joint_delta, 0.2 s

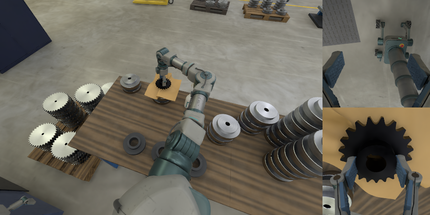R joints 28 92 -31 73 -87 88 -63, 340 -709 179, 0 0 -100, -70 71 1, 60. L joints 127 43 -131 107 112 -70 50, 466 227 228, 0 0 -100, 0 -100 0, 96. Torso joints 474. Base. Head -63 55. Camera 23 -72 866, 26 -50 -82, -89 -46 0

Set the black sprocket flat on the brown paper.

R490499489500504481499490 B500500500 E501500
